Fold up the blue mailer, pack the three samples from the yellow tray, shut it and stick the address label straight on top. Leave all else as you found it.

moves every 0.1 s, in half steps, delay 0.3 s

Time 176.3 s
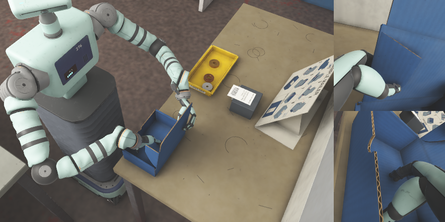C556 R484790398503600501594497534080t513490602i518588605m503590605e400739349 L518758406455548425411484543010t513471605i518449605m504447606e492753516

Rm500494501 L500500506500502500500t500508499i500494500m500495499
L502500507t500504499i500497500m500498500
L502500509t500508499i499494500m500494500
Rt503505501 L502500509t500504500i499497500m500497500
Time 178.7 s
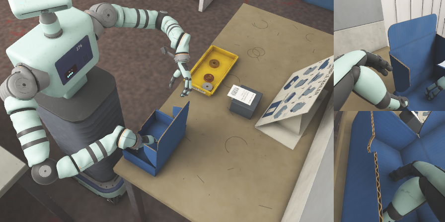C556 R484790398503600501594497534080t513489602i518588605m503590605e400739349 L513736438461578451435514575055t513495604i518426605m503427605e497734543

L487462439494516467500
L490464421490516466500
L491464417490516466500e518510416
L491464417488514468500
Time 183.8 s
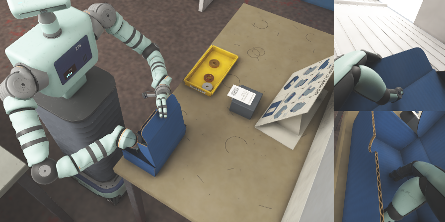C556 R483790398503600500594497534080t513491602i518588605m503591605e401739349 L499734401510536407497593535038t514478603i519425604m504431604e481763517

Li500512501m500505500
Rt504505501 Li500511500m500505500
R502500499500500500500 L502500499500500500500i500510500m500505500
Rm501493503 Li500510499
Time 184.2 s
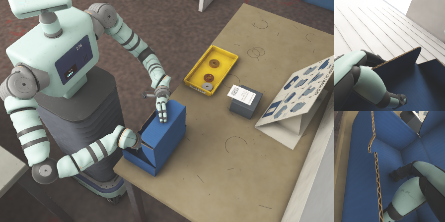C556 R484790398503600500594497534080t513489602i518588605m503590604e400739349 L499740402509545411496589545052t513491604i518425606m503427605e477767516

hold
Li499508499
Rt500501500m500499501
Rm500499500
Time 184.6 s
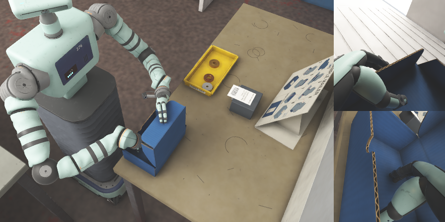C556 R484789398503600500594497534080t516492603i518588605m504586606e400739349 L499740401510544411496590544048t513491604i518430606m503430605e477767516

R498506501t500501500m500500499 L500504500504500501500
R493514502500500506500t499501500m500501499 L501512498510502503500
R491522504500502506500 L501520496514502502500i499506499
R493524504m500501500 L503516497512500503500i499505500m500501500
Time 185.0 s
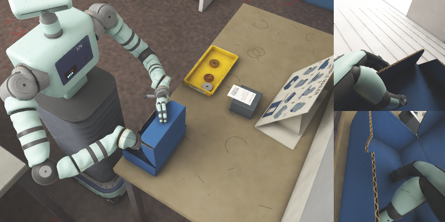C556 R484789398504600501594496534080t516494603i518588605m504586607e400739349 L499740401510544411496590544047t513491604i518431605m503431605e477767516

hold
Rm502501501 L503508495m501504500
Li500504500m501505500
Rt503499500
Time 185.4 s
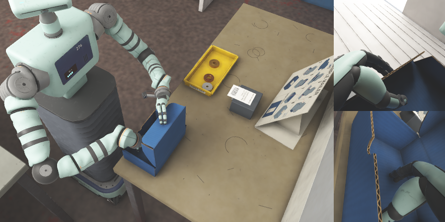C556 R484790399502600500594498533080t513495603i518588605m502588605e401739349 L499742401509549413495587549048t513491604i517432605m503428605e477767515

Rm503501501 L501506496i500503500m500506500
Rm503502502 Lm500507500
Rt504499501m504502502 Li500502499
Lm500508499
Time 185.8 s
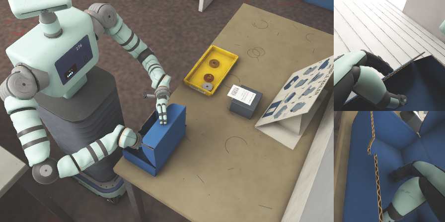C556 R484790399502600500594498533080t513495603i518588605m502588605e401739349 L499742401509550414495587549049t513491604i517432606m504427605e476767515

R496524501t504499500 Lm500508499
R496524501501498504500m504503501 Li500501500m500509499
hold
Rm504503501 Li500500501m500509499
Lm500510499
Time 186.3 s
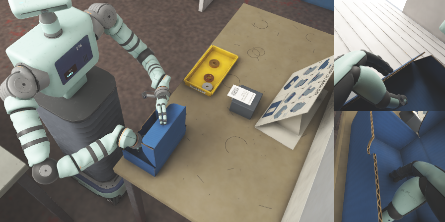C556 R484790398502600500594498533080t514495603i518588605m503588606e400739349 L499742401509550414495587549049t513491604i517432605m504428605e476767515

L503504497502502501500
Rm503504500 L501484496488502499500i501500500m500511499
L501462502476500498500i501499500
Rm503504500 L502446532478500498500
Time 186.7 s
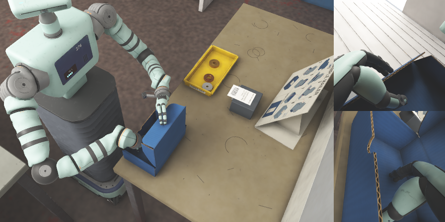C556 R483790398503600500594497533080t514496603i518588605m503589606e400739349 L499742401509549414495587549049t513491604i517432606m503428605e476767515

L502436563t500501500i500498499m500502499
R495524505 L508442579505498503500m500496500
L516456579521496506500i499499500m500493501
L528476565531492506500t500502500i500498500m500491501e513486530
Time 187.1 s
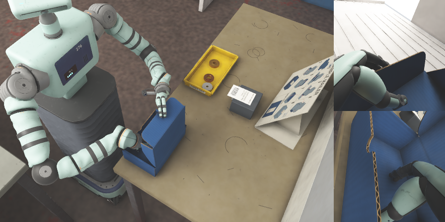C556 R484790398502600501594498533080t515496603i518588605m504589605e400739349 L499735404510538408497593538044t513491604i518431606m504437605e479765519

Rm502504500 L534490550537490508500t500500501i500499500m500495500e528472528
L536496545537492510500t500502500i500498500m500495500e541456532
L536498543537492508500t500501500m500498500
L536498543537490508500t500503500i500497500m500497500
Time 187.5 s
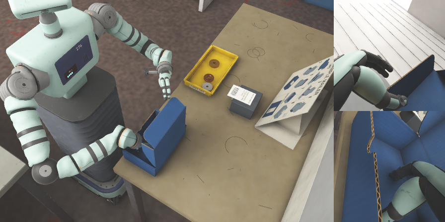C556 R483790398502600500594498533080t514496603i518588605m504590605e400739349 L503726421512553416491585552050t513493604i518429605m503430605e479764527

L534496542537490508500t500502500i500498500
L534498542537492508500t500503500i500498500m500497500
L535500540537492508500i500498500
L535500540538492506500t500502500i500498500m500498500
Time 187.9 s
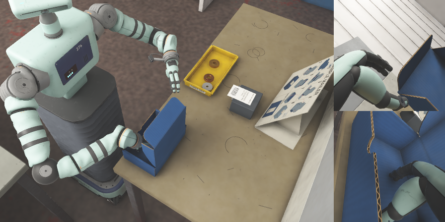C556 R483790398502600500594498533080t514495603i518588605m504590605e401739349 L511726431513575435482567572055t512495605i518427605m503427605e488753534

R495520503m501502501 L535498540535492507500t500502500i500498500m500498500
R495496503 L527500530525492507500
R491464504499500504500 L518502517514492504500e505480503
R479426501498500508500t499497501m501500501 L513504512508492502500
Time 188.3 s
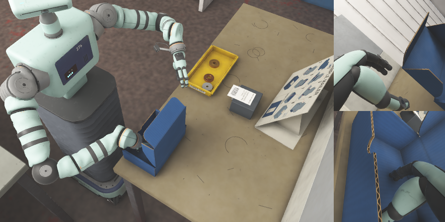C556 R483790398502600500594498533080t514495603i518588605m504591605e400739349 L518727441512590459474543587060t512497605i518424605m503424605e496736541

R462406494497500512500t497499502i500498501m499494500 L509504513508492502500
R450404487496500514500t497497501i500501500m499497500 L507504514508492502500
R446408477496502514500t498499500i500499500m499496499 L509504513506492502500t500501500i500499500
R445432450498508508500 L511504511505492503500
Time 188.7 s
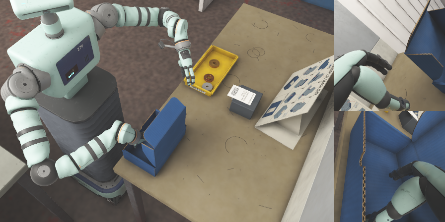C556 R481780398498600499594502533080t516493603i518588605m505592606e401734346 L523729446511595469467532589062t512498605i518423605m503423605e498729544

R446460424500512500500t499502501i500498501 L512506509507494504500m500499500
R446476407501514496500i500501500 L510506509508494502500
R446486401502516494500t500507502i500499501m500498501 L510504509506492502500
R448490401500518494500t500503500m500496500 L510504511506492502500
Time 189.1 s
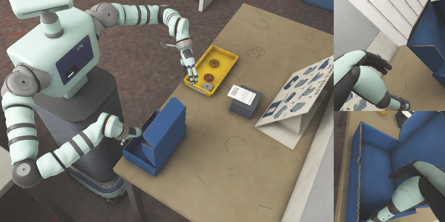C556 R469763390492600497595508529080t513491604i518584606m504587605e395719339 L526730449510596474461527588063t512499605i518423605m503423605e499727545

R449490404500516494500t500505501i500499500m500498500 L511504513508492502500t500501500i500499500
R451490404500516492500t500499499i500501499 L513504514508492502500
R451490404500516492500t500503499i500498499m500495500 L513506514505492503500m500499500
R449490404500516492500i500497499 L513506512505492503500
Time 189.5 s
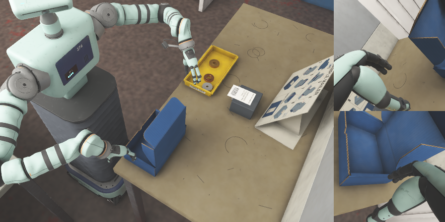C556 R459761371496600499598504519075t513496605i518583606m504585606e372711335 L528732451510597479457523587064t512499605i518423605m503422605e499725545

R449490404502518492500t500504500i500496500m500495500 L513506512508492502500
R451490404502518494500i500499500m500499500 L511504511508492502500
R454488409500516494500t500507501i500495501m500498500 L511504511505494503500
R468492442499510496500t500502500i500498500 L508502510504496501500
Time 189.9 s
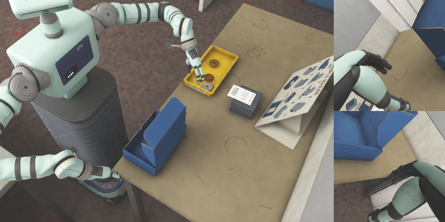C556 R447759347504600500600496505068t513500604i518580605m504580605e353700337 L532734454508599485450517585065t512500605i518422605m503422605e499723546

R487496480t500503500i500497500
Rt500509500i500494500m500496500
Rt500498500i501500500m500499500
Ri500501500
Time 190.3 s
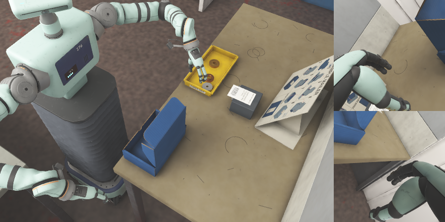C556 R440757331508600500600492496061t513504605i517577606m504578605e345692341 L534735456507599489447513584065t512500605i518422605m503422605e500721546

Ri500503500
R499498504 L496498501
R498498506 L493496502
hold
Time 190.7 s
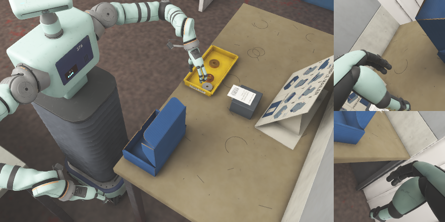C556 R440757331507600499600493496059t513504605i518575606m504576605e345692341 L534735456507599489447513584065t512500605i518422605m503422605e500721546

R497498503
hold
hold
L507508512501484502500
